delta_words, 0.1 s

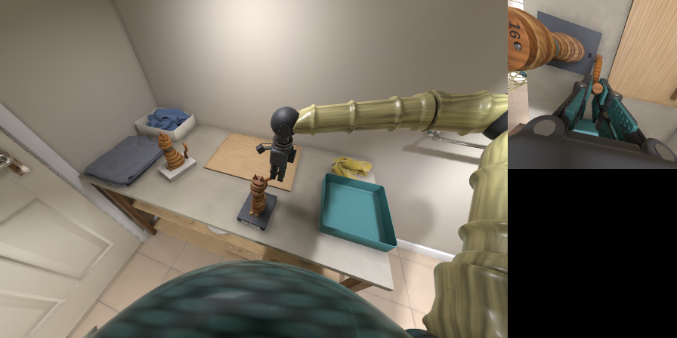R 93 494 439, 0 100 1, 39 -1 92, 11. Base. Head 4 46. Camera 656, 0 72 69, 100 0 0

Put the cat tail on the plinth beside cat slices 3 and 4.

R left 7 down 10 near 15 tipaway 0 close 11
